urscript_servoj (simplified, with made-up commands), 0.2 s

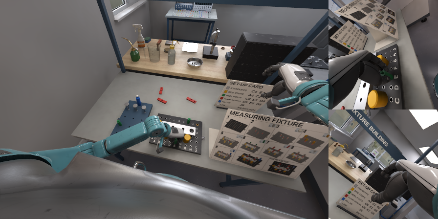R joints 42 63 -39 134 17 -69 62, 501 -269 384, 56 0 -83, 83 0 56, 65, tips 15 6 125, 24 87 125, 7 87 126. L joints 16 21 -50 107 28 -62 -6, 336 14 59, 0 -1 -100, -52 85 0, 12, tips 15 -33 125, 24 -59 125, 6 -60 125. Torso joints 472. Base. Head 14 53. Camera 97 18 660, 58 15 -80, 25 -97 0
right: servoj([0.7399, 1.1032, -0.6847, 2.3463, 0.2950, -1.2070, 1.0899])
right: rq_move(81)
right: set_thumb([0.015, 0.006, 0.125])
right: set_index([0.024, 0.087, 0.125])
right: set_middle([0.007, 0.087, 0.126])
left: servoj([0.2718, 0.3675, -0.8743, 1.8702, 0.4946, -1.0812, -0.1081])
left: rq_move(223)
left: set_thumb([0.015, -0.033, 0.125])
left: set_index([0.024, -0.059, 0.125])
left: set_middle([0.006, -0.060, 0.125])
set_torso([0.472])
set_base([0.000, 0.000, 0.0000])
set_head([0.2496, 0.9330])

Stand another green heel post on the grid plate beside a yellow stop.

right: rq_move(80)
right: set_index([0.024, 0.086, 0.125])
left: rq_move(214)
left: set_thumb([0.015, -0.030, 0.125])
left: set_index([0.024, -0.061, 0.125])
left: set_middle([0.006, -0.062, 0.126])
